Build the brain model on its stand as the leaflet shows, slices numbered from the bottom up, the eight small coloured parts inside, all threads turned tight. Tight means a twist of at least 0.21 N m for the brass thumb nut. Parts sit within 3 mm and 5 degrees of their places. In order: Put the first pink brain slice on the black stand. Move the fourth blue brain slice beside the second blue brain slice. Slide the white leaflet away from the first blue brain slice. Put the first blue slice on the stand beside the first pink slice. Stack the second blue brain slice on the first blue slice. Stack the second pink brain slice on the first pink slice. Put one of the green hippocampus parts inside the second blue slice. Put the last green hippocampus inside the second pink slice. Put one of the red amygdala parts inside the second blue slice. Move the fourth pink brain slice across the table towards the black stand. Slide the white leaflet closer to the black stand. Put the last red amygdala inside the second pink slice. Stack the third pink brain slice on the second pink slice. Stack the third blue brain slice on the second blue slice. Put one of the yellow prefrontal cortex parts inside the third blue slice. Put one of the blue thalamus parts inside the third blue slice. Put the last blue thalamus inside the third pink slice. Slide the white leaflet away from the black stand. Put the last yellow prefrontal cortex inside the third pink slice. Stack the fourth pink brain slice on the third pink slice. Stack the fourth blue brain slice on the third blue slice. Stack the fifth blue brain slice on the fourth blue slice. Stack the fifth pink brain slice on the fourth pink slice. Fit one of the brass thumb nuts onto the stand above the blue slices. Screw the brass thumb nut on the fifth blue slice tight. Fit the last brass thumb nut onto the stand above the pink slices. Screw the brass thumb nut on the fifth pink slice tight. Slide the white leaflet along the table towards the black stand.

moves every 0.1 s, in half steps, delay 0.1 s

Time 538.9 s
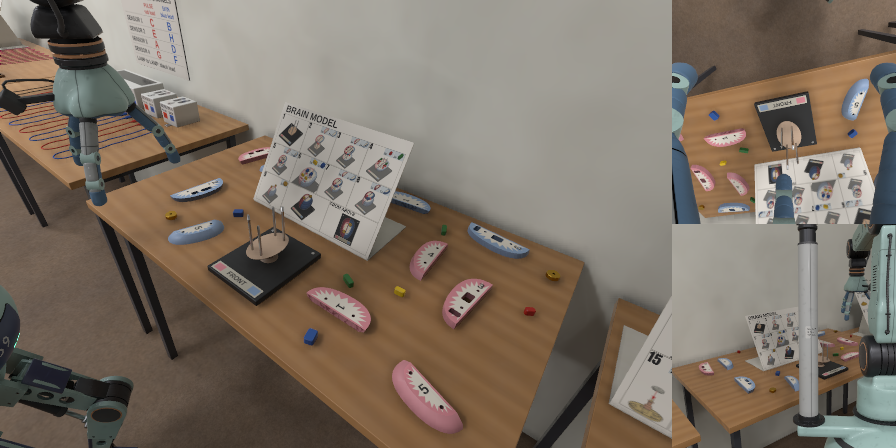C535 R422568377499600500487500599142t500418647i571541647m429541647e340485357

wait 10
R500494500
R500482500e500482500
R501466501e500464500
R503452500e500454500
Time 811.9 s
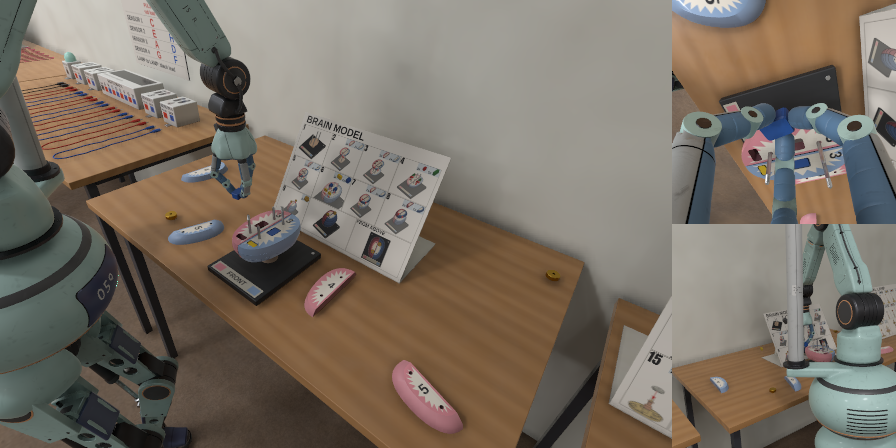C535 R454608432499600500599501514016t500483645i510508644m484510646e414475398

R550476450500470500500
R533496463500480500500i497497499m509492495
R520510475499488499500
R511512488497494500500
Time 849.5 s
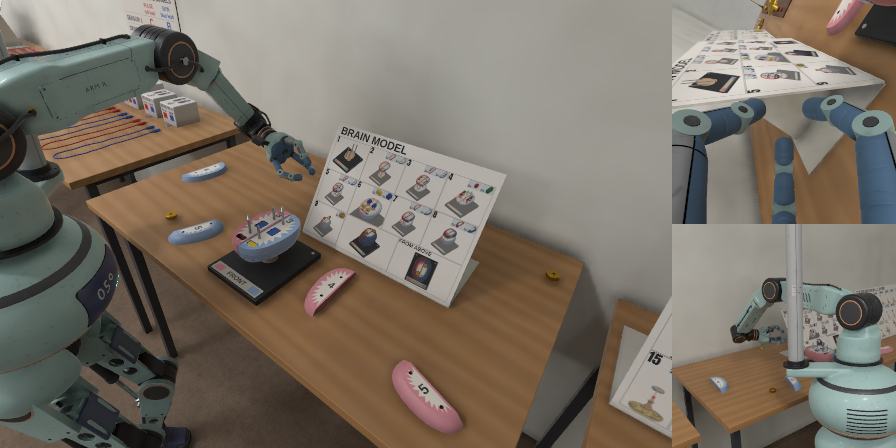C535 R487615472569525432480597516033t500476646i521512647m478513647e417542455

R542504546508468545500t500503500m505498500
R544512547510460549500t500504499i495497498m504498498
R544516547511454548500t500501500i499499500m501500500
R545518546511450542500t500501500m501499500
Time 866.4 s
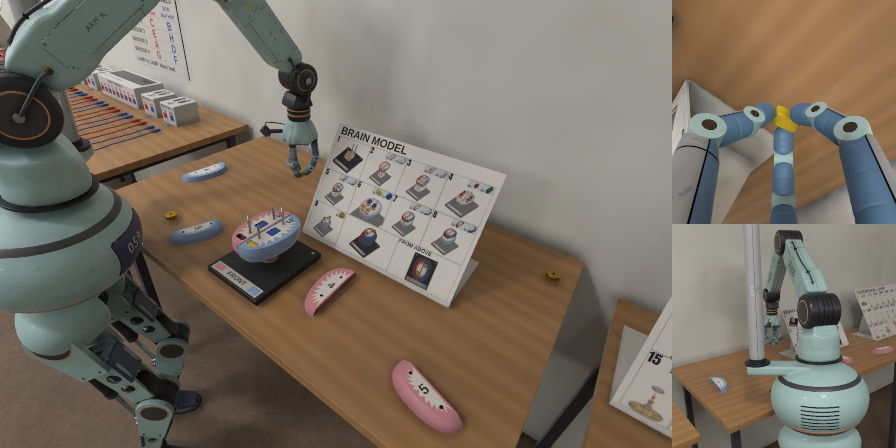C535 R480619478500600500535500594014t500483647i512507648m488507648e431493443

R447468415499448501500
R451470413499448501500
R454472410499446501500
R458472409499446501500
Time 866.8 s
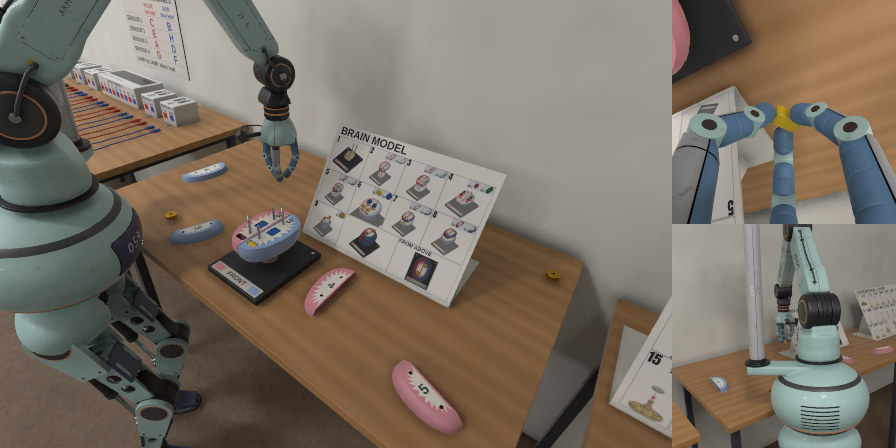C535 R470613461500600500501500600014t500483647i512507648m488507648e425484435

R461474406499448501500
R464474406499448501500
R468476404499448501500
R472476400497448500500
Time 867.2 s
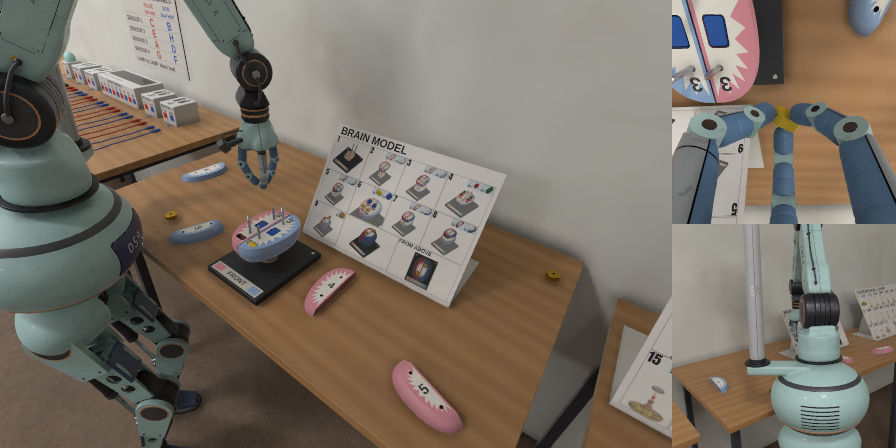C535 R462608441500600501462499593014t500483647i512507648m488507648e416475423

R477478399497450500500
R480482402497454500500
R487490410499462501500
R492496425499470501500
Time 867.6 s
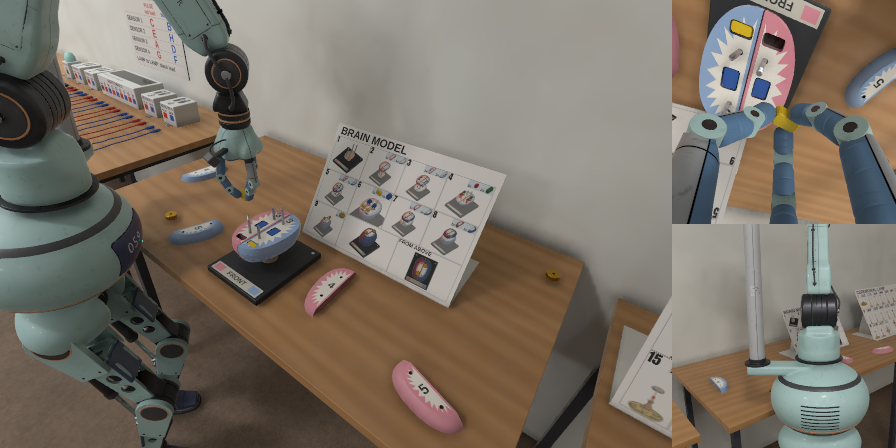C535 R456603418500600501430499571014t500483647i512507648m488507648e408469411

R497506444497480500500
R499514462497488500500
R500512479
R501504493
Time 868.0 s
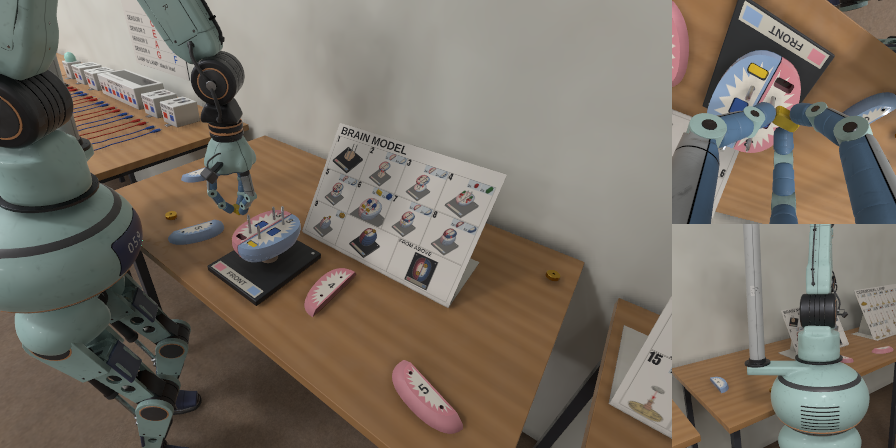C535 R456605409499600501423499563014t500483647i512507648m488507648e409469408

hold
hold
R502514504496496502500
R503532505493492502500
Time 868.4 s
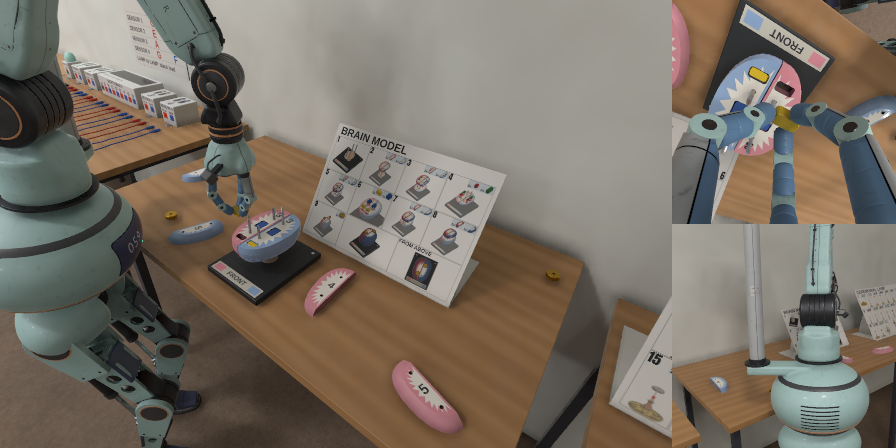C535 R456606409499600499422500563014t500483647i512507648m488507648e410470409

R504548504
R501554501
R500550500500498500500
R500540500
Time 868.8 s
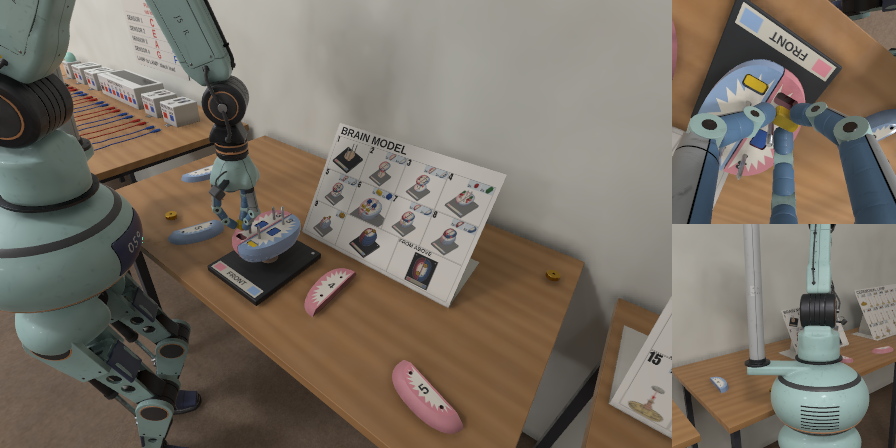C535 R456617409498600497420500560014t500483647i512507648m488507648e420475410

R500524500
R500512500
R499506499
R499506499
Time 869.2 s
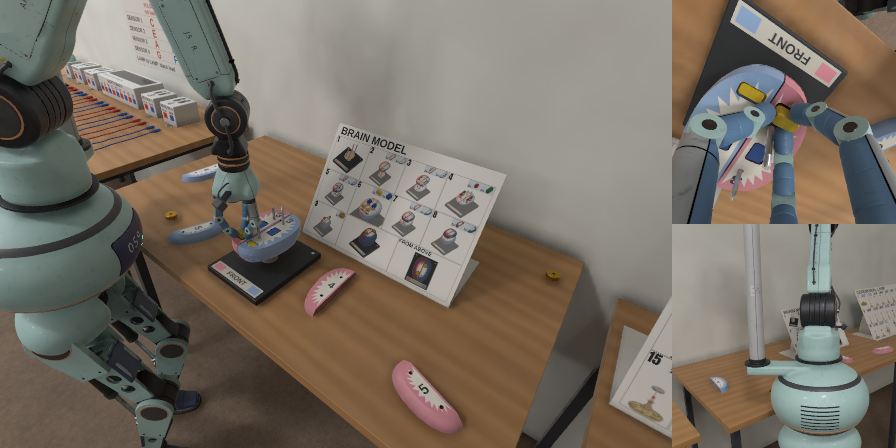C535 R456620409498600497420500560014t500483647i512507648m488507648e423478410

hold
hold
Rt500500499i497498498
Rt500499498i496497497m506498497
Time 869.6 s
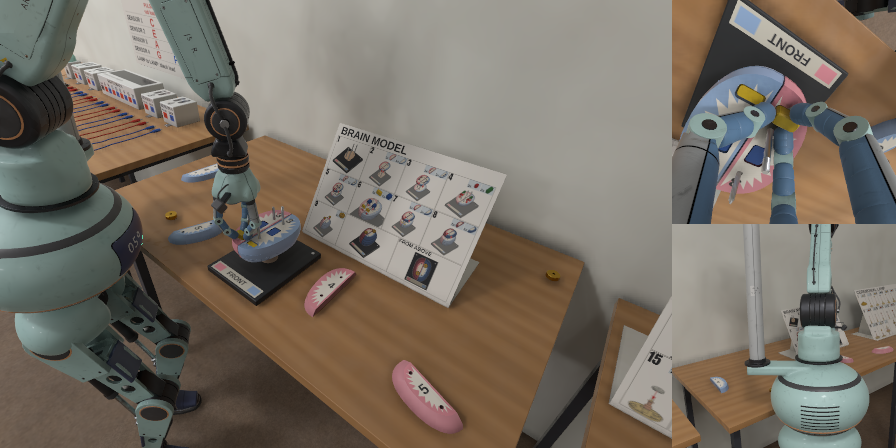C535 R456621409498600497420500560014t500483647i513507648m488507648e424478410

Rt500496499i502501500m497502500
Rt500496499i502503500
Rt500496499i502505500m497502500
Rt500493500i502504500m497502499
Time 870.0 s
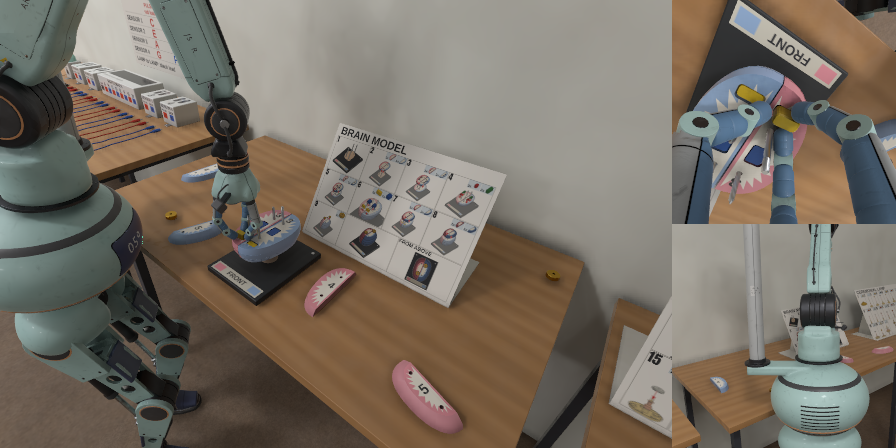C535 R456621409498600497420500560020t500479646i515508648m485508648e424478410

Rt500493501i502501500m496502500
Rt500496501i502500500m497502500
Ri502499499
Rt500501500
Ri501500499m500501499
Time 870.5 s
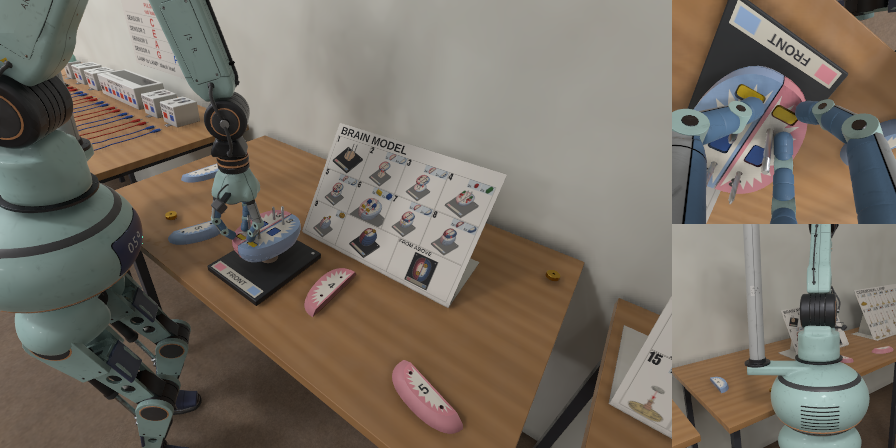C535 R456621409498600497420500560029t500473647i517510647m482510647e424478410

hold
hold
R500484500
R500466500
R499450501
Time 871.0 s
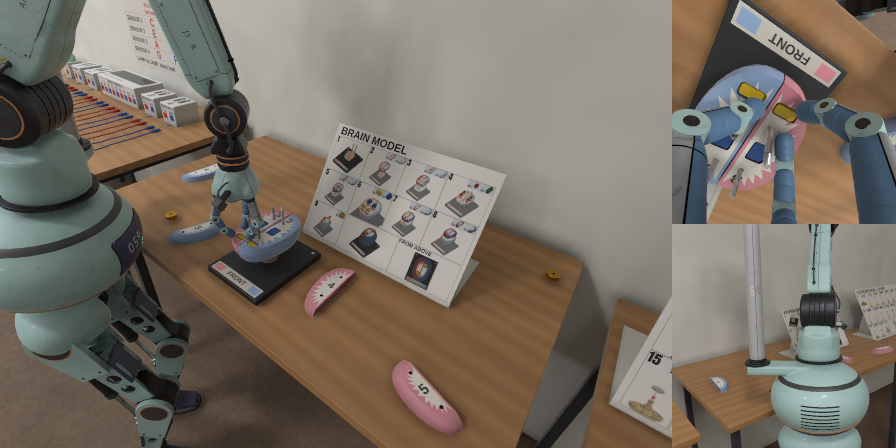C535 R456618409498600497420500560029t500473647i518510647m482511646e421476410

R499440501
R500442500
R500450500
R500470500
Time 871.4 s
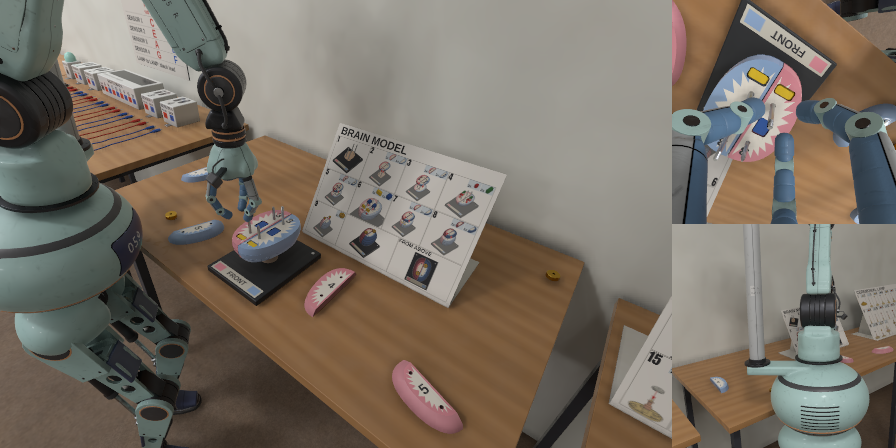C535 R456607409499600497420501560029t500474647i518510647m482511646e412471409

hold
hold
hold
Rt500493500i503502499m497502499
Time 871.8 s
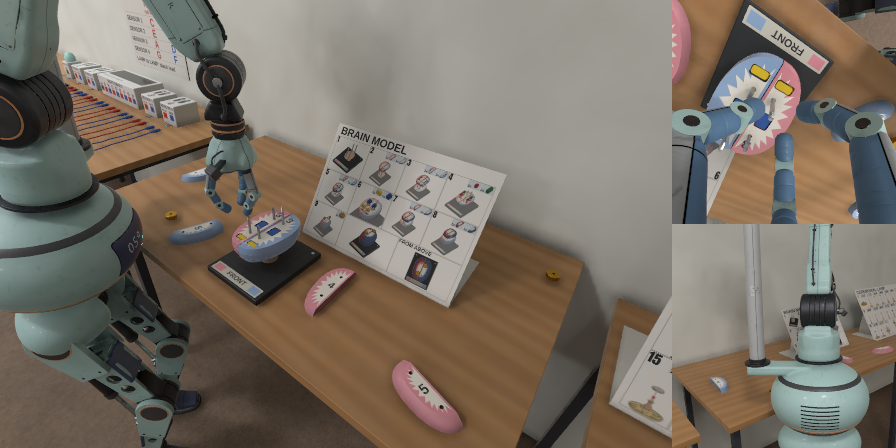C535 R456604409498600497420500560029t500474647i518510647m482511646e408469409

Ri505503501m495503501
Rt500494500i507504502m493504502
Ri507504502m493504502
Ri507504502m493504502
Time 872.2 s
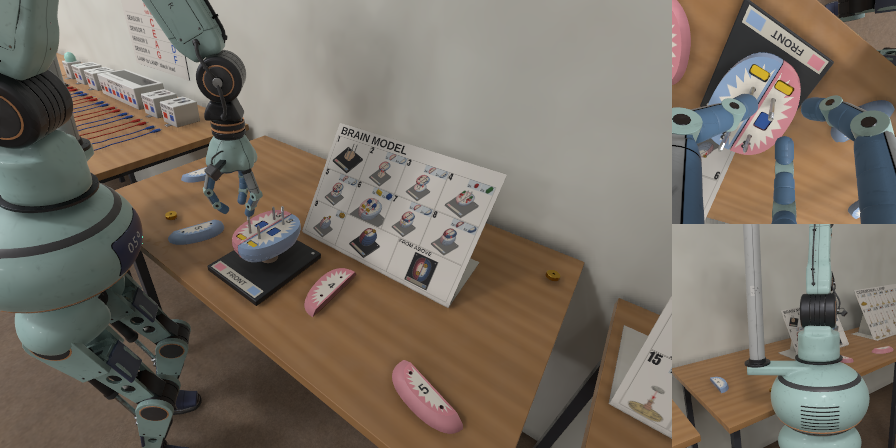C535 R456604409498600497420500560042t500467647i523513648m477514648e409469409

Ri507504502m493504502
Ri507504501m493504501
Ri507504501m492504501
Ri507504501m492504501
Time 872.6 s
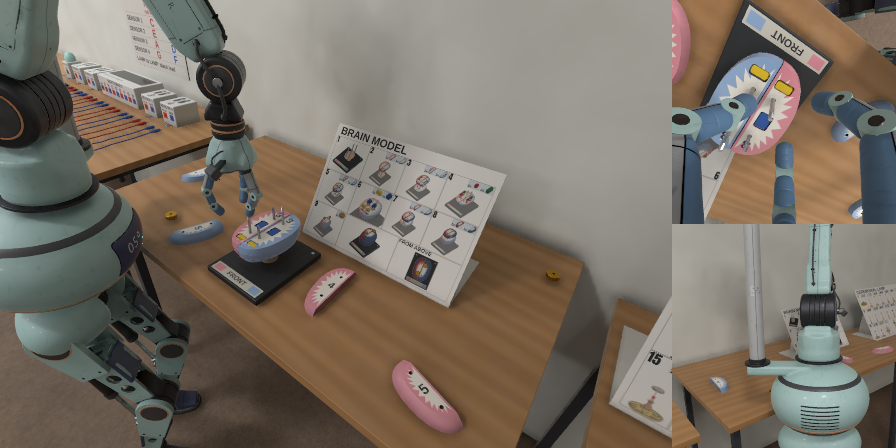C535 R456604409498600497420500560054t500466647i531518649m469518649e409469409

Ri507504501m492504501
Ri507504501m492504501
Ri507504500m492504500
R503498500500502500500i516510499m484510499
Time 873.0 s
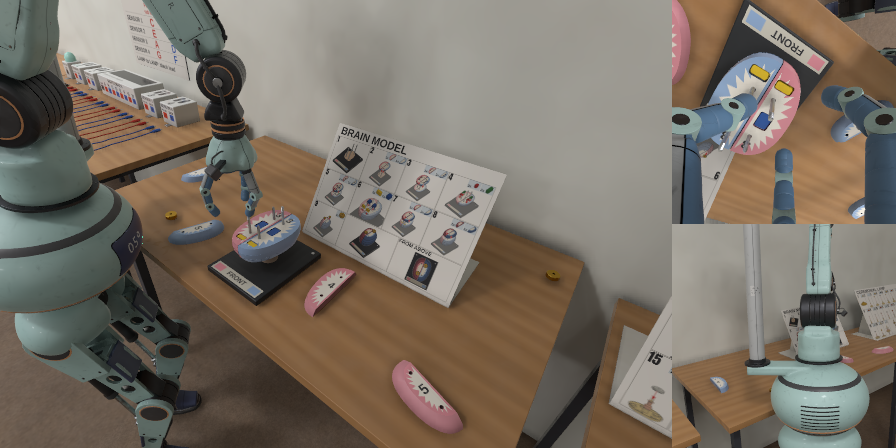C535 R456604409498600497420500560067t500466647i539522651m460523651e409469409

R507486498500508500500i516510499m484510498
R512472495500516500500i516510498m484510497
R524470492501534499500i515508497m486508497
R533474490501554499500i513507497m489506498
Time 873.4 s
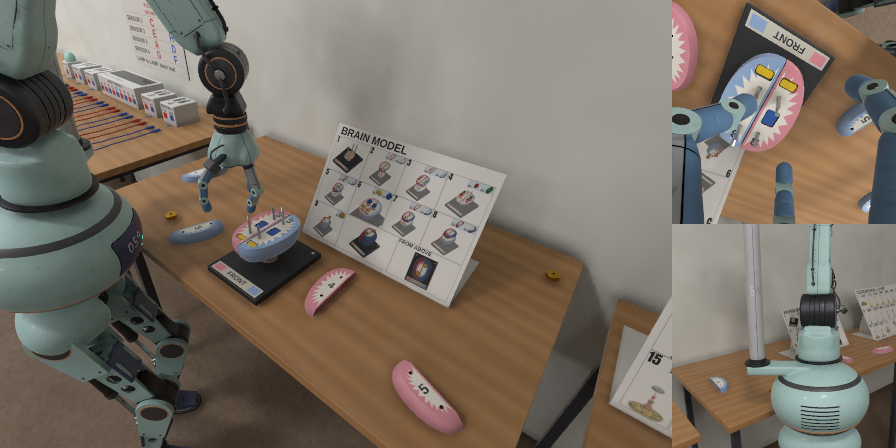C535 R458600409498600497426500567094t500466647i556533649m442534649e407469409

R539484487501570501500m492504499
R542490484501578501500m496502499
R542496484501580501500i502501499
R540502485499582501500
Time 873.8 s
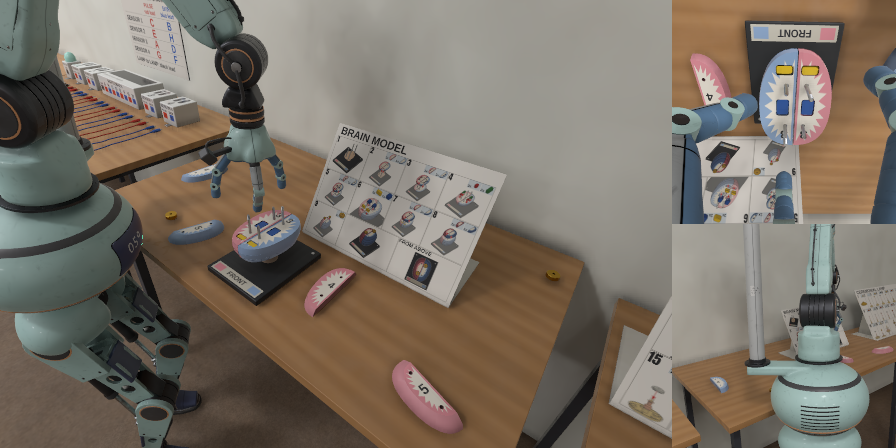C535 R468597405497600500478499597109t500467647i567539647m433539647e411470407

R539508487499582501500
R540512488499582501500
R539516487500582503500
R539520487499582501500
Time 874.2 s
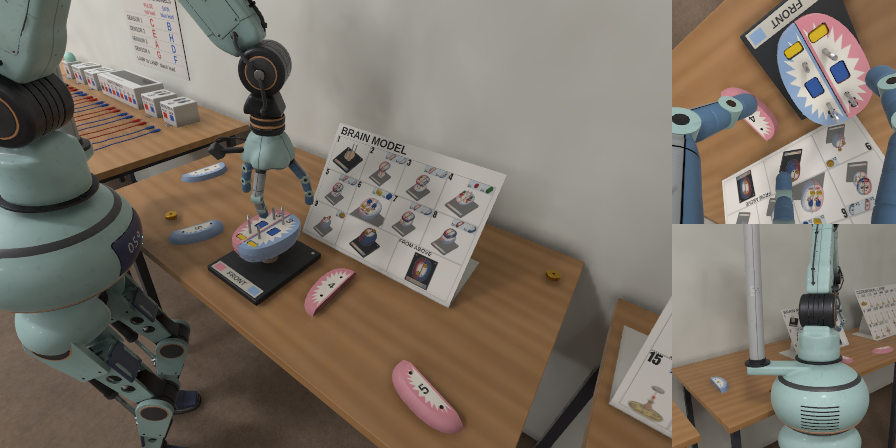C535 R476599403495600501538501592110t500466647i568539646m432539647e419475406

R539522487499582501500
R539526487499580501500
R537530485497580503500
R537534485497578503500
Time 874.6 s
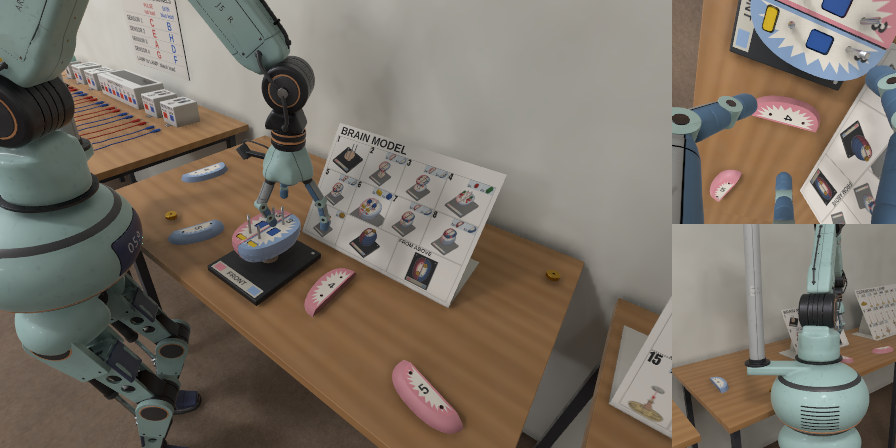C535 R485605400493600503584504554110t500466647i568539646m432539647e428481404

R538538488497578503500
R538540488499578504500
R537544485499578504500
R537550485497576503500
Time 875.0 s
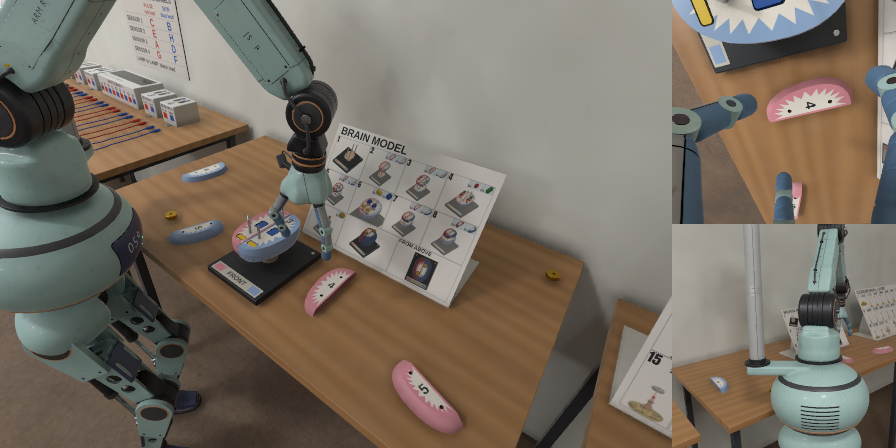C535 R492612397492600505600508505110t500466647i568539646m432539647e435487402

R538554488496572504500
R535556488496566504500
R531556490497556503500
R526554491497544500500
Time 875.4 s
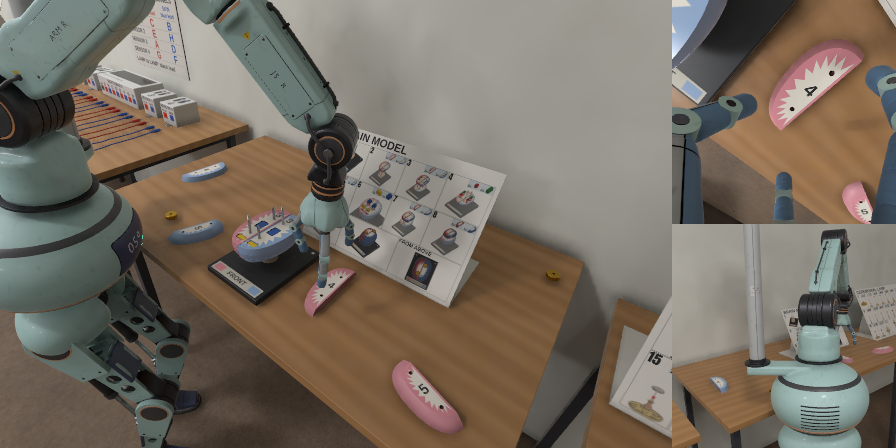C535 R500624395491599506588511454110t500466647i568539646m432539647e444498399

R518548492497526500500
R510540495500512500500
R505524497500506500500
R501508499
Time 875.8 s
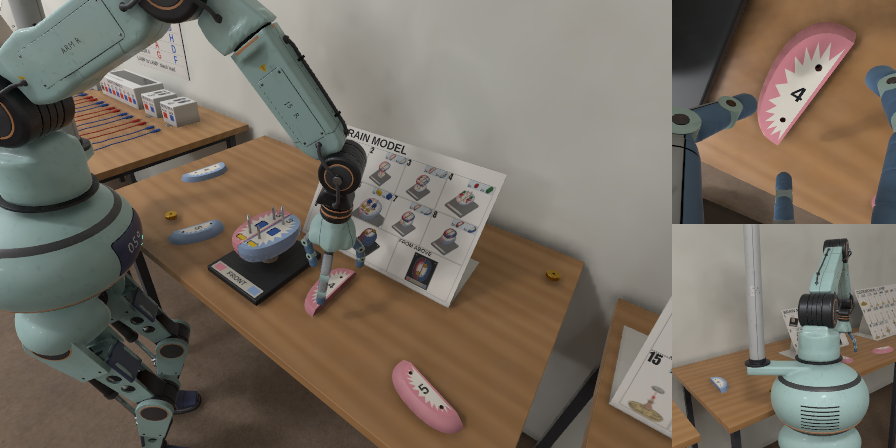C535 R503634393491599507579512439110t500466647i568539646m432539647e450507398

hold
hold
R500514508500498500500
R501530514
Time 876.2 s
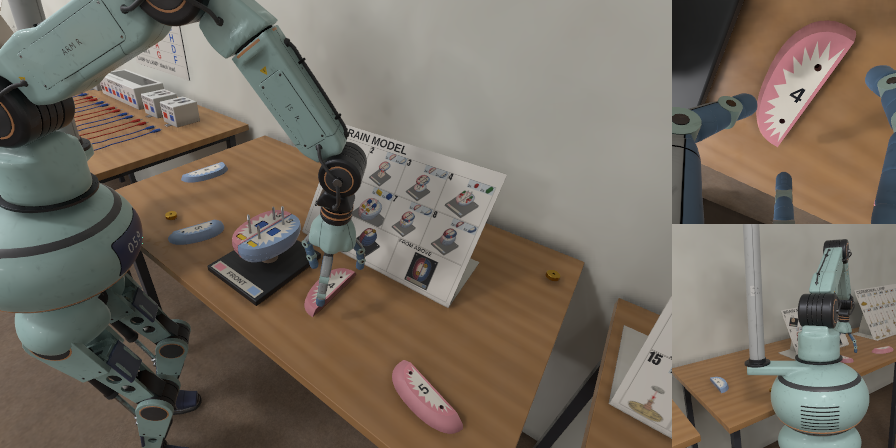C535 R503635394491599507578511439110t500466647i568539646m432539647e451508398

R501538514500498500500
R500538508
R499536504
R499528501
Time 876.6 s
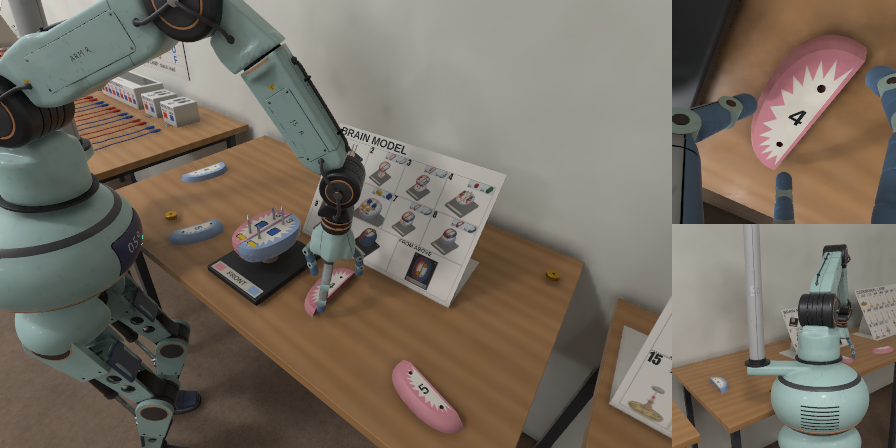C535 R503643396490599507579512440110t500466647i568539646m432539647e454513399

R500514500
hold
R500500500
hold
Rt500510500i497498500m503498500
Rt500513500
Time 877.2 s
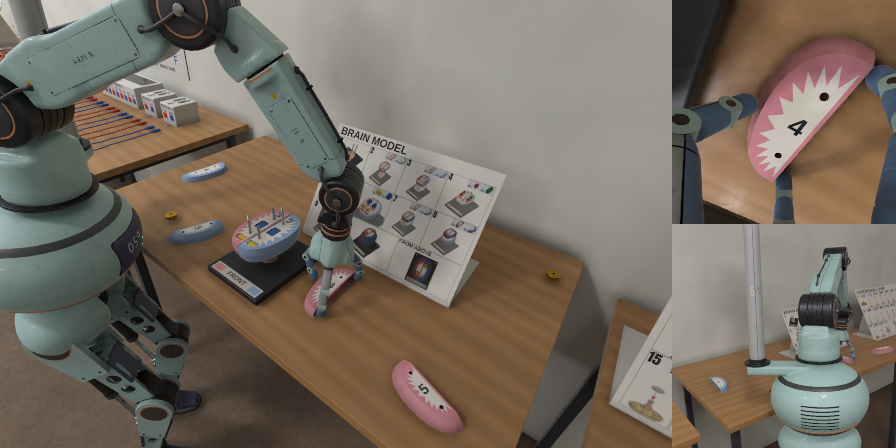C535 R503645396491599507579511440110t500466647i568539646m432539647e455515399

Rt500511500
Rt500512498
Rt500517495m502498500
Rt500520491i498497501m502497500
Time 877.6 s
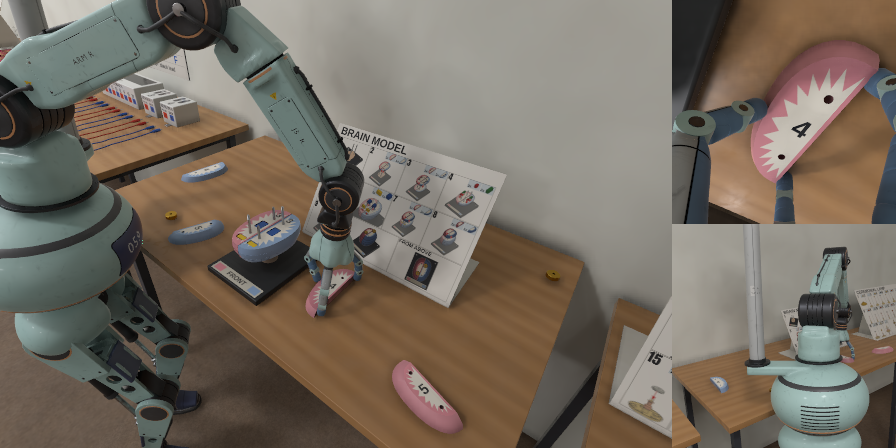C535 R503645396491599507579512440101t500477647i565539646m435539646e455515399

Rt500520491i498494502m503493501
Rt500517491i497489503m503488502
Rt500514491i497483503m504483503
hold
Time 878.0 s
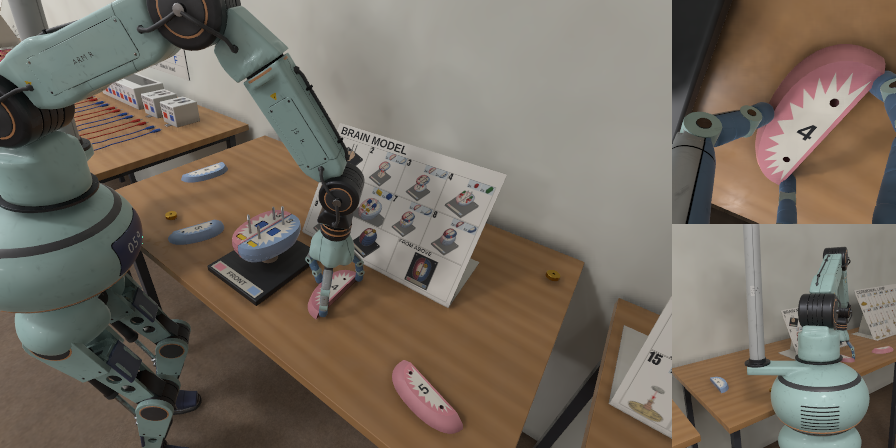C535 R503645396491599507579512440100t500482646i565542646m435543645e455515398

hold
hold
hold
hold
R500496500
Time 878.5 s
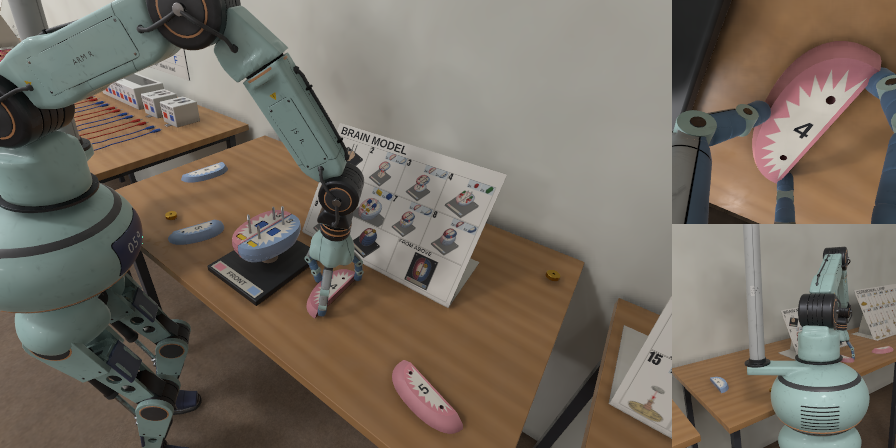C535 R503645396491599507579511440099t500479646i566539647m435539646e455515398

R500478500
R499452501
R488422505
R475400510
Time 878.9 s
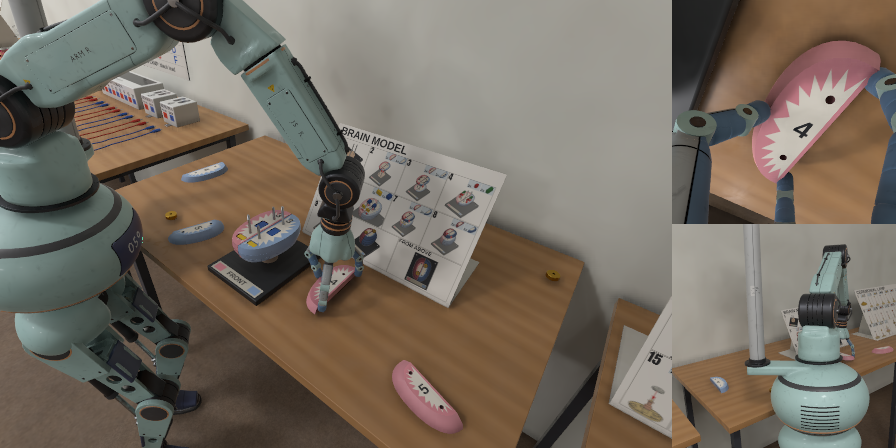C535 R503640396491599507579511440099t500478646i565538647m435539646e453511399

R460390518
R446390521500502500500
R433396526
R424404531
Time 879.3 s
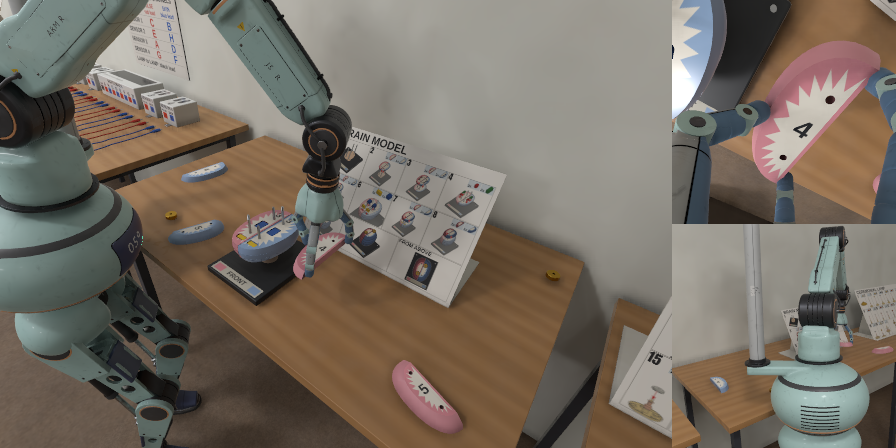C535 R495618399492599507579510439099t500478646i565538647m435539646e440493402

R413416537499502501500
R405436541499504501500
R406470539
R416502534501502501500
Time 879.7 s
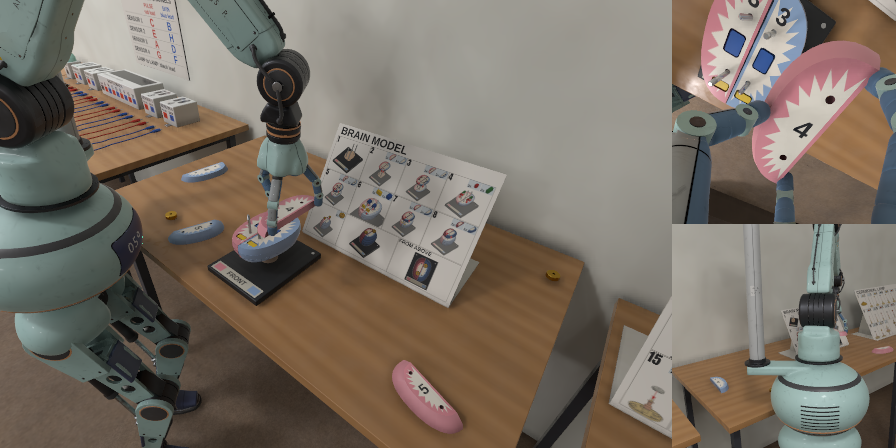C535 R474599408493600506578509438099t500478646i565538647m435539646e417473407

R443526524
R470534513
R488524505
hold
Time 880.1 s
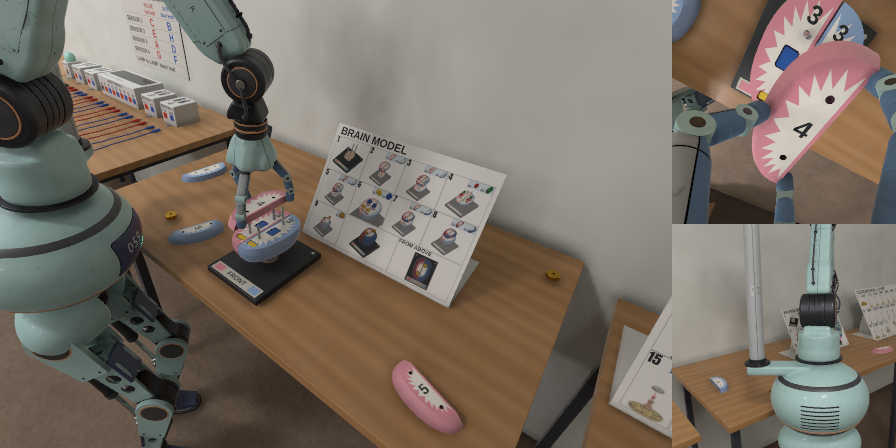C535 R464604412493600506577510437099t500478646i565538647m435539646e415473408

hold
hold
R497502524
R493504547500502500500
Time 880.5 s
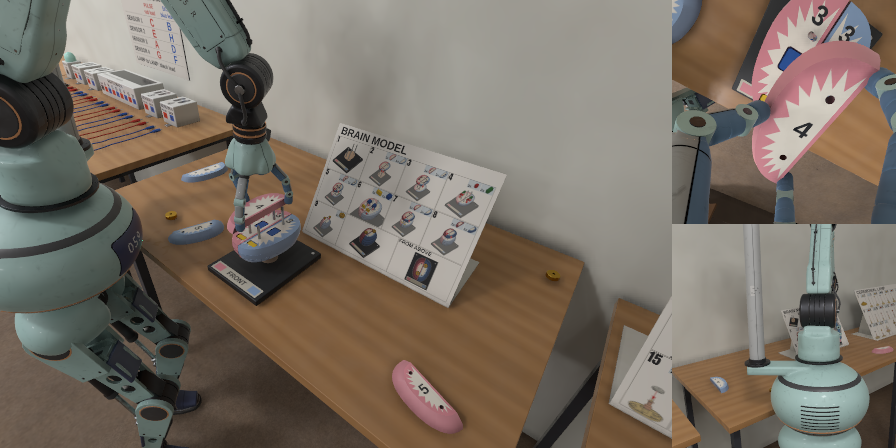C535 R463605412492599506577510437099t500478646i565538647m435539646e416473408

R493506550
R494506540
R497504521501500501500
R499502507
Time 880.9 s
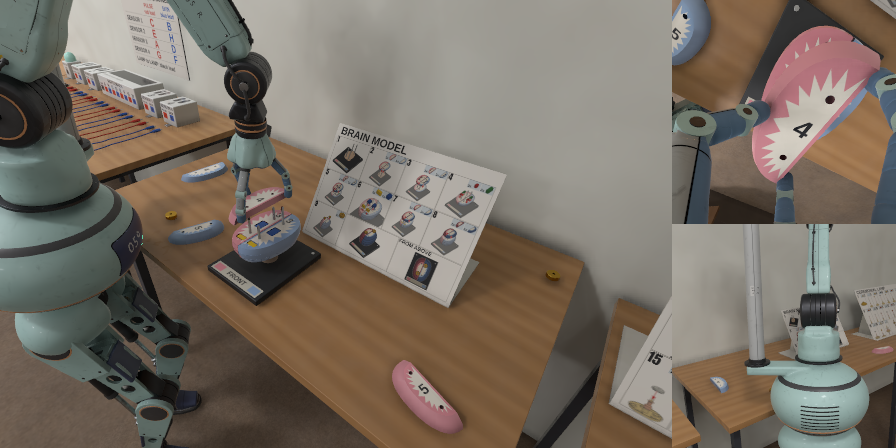C535 R462606422492600506577510437099t500478646i565538647m435539646e416473412

R500500500
hold
hold
R500502500
R500504500
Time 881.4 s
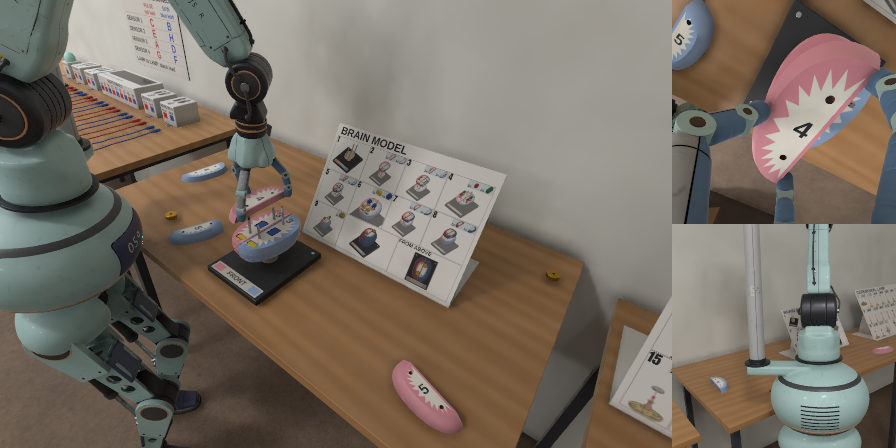C535 R462606423492599507577511437099t500478646i565538647m435539646e416473412

R500506500
R500508500
R500510500
R500510500
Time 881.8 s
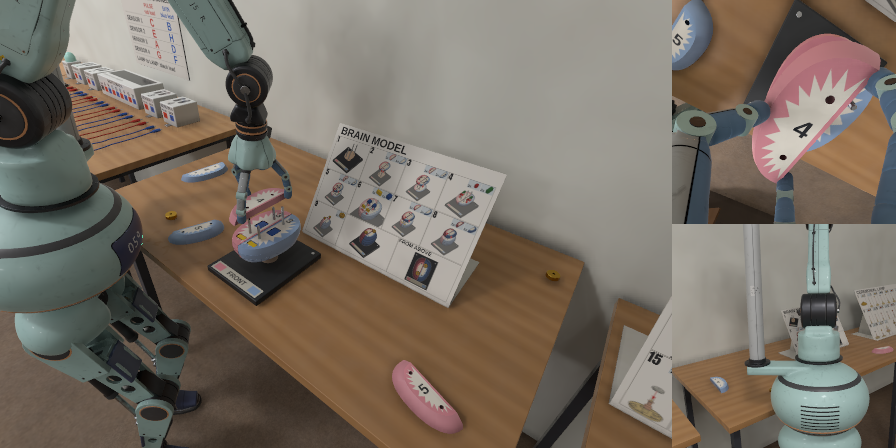C535 R462608423492599507577511437099t500478646i565538647m435539646e417474412

R500508500
R500508500
R500510500
R500510500
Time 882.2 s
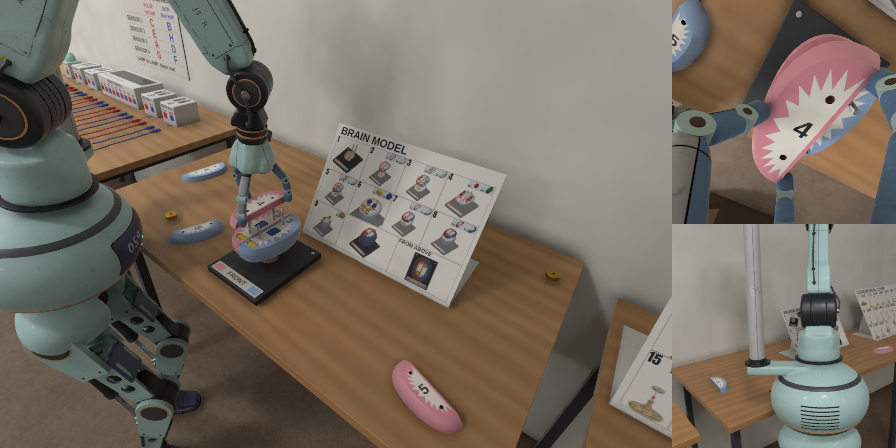C535 R462610423492599507577511437099t500478646i565538647m435539646e420475413

R501510499
R501508499
R500506500
hold
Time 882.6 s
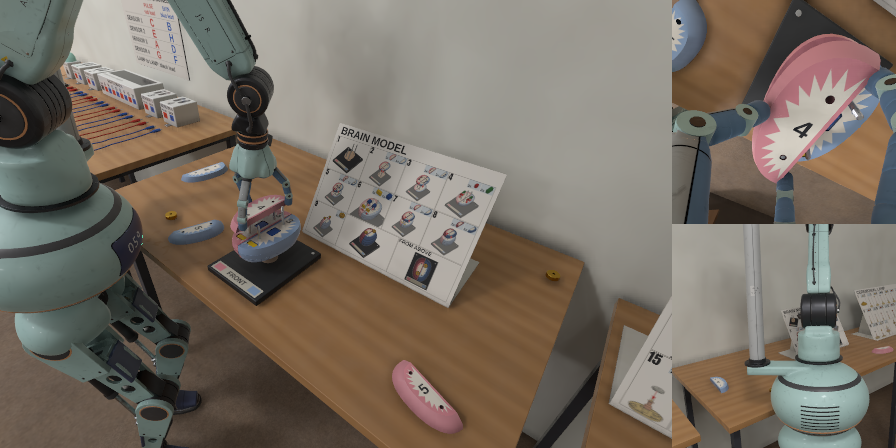C535 R462612422492599507577511437099t500478646i565538647m435539646e421476413

hold
R500498500
R500502500
R500518500
R500534500
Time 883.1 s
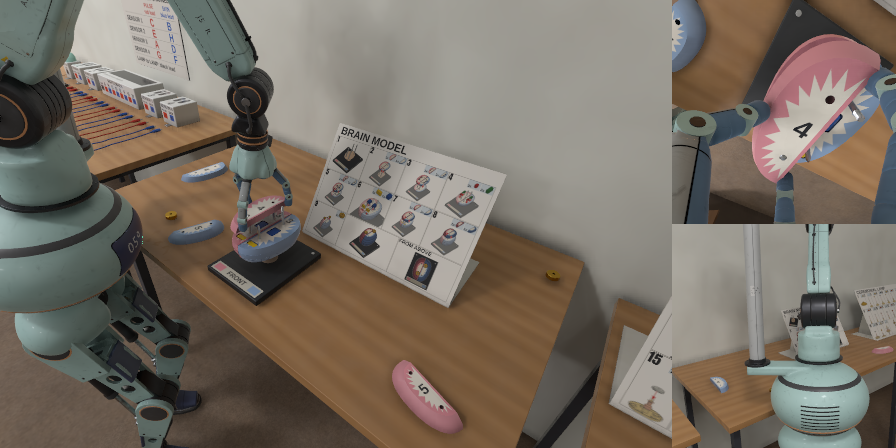C535 R462613422492599507577511437099t500478646i565538647m435539646e422477413

R500534500
R500526500
R500514500
hold
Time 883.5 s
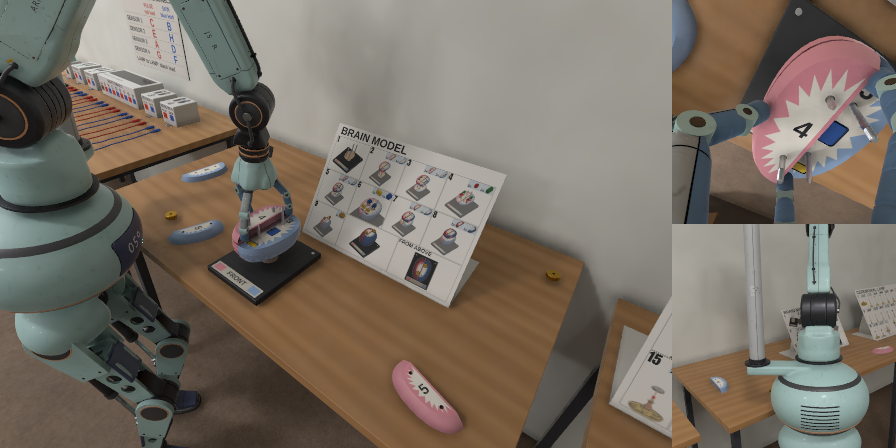C535 R462619422491599507577511437099t500478646i565538647m435539646e427480413

R500500500
hold
Rt500489500i502501500m498501500
Rt500488499i503502500m497502500
Rt500489498
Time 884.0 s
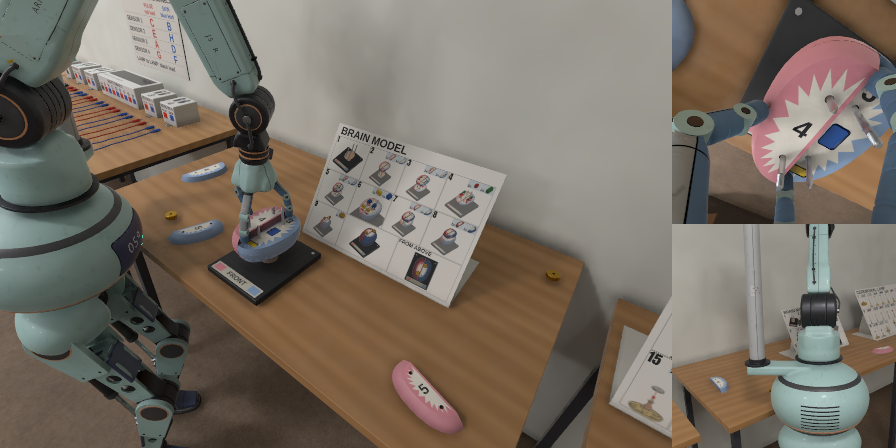C535 R462620422492599507577511437102t500475645i566539647m435539646e427481413

Rt500490499i503501500m497501500
Rt500497501i500499500m500500501
Rt500501501i499499500m501499500
Rt500503501i498499500m502499500
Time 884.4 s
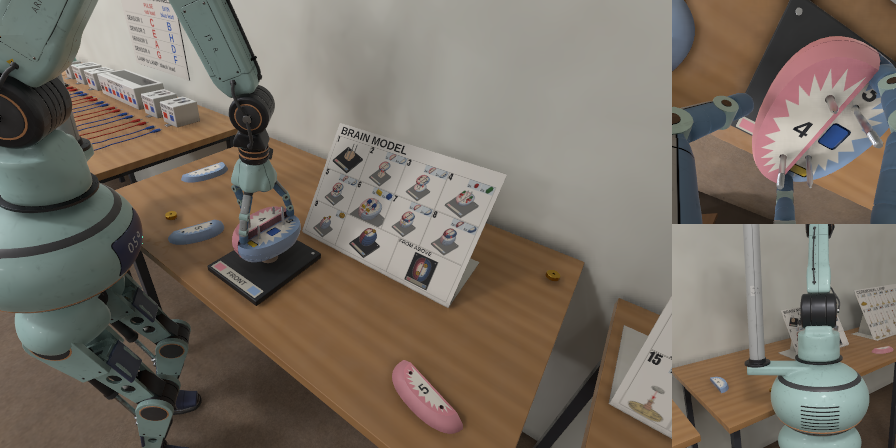C535 R462620422492599507577511437114t500464645i569540647m432541646e427480413

Ri497499500
Rt500502500i497498500m501499500
Ri497498500
Ri498498501
Ri500498501m501499500
Ri501498502
R500498500t500500501
R500486500i501498502m501498501
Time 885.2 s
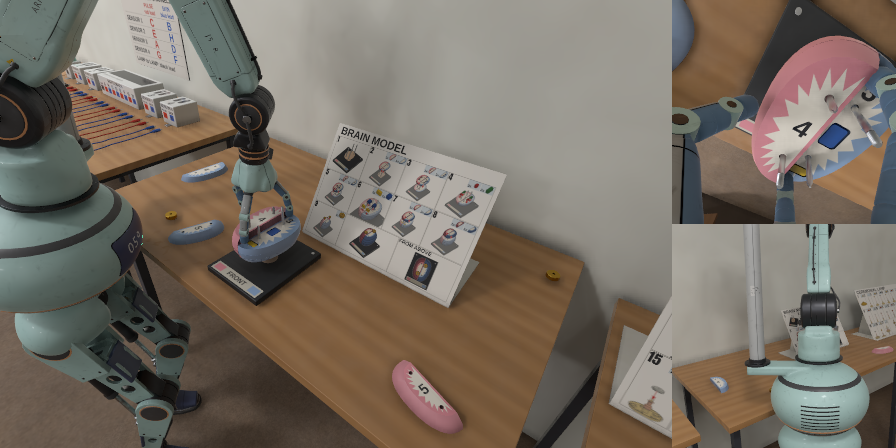C535 R462620422492599507577511437108t500468645i567539647m434540646e427480413

R500470500i501498501m500498501
R499454501i501498499
R499444501t500499500i501501498m499500500
R500444500i500502498m499501500
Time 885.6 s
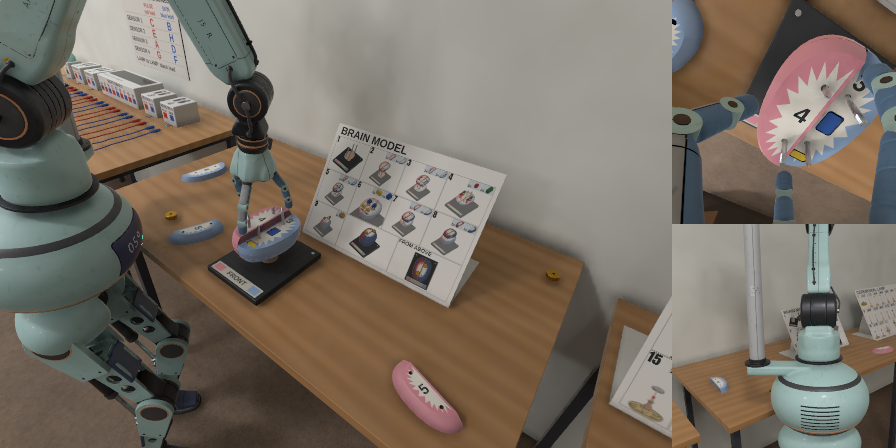C535 R462611423492599507577510437108t500468646i567537648m434538647e420475413

R501458499
R500480500t500499500m499501500
hold
hold
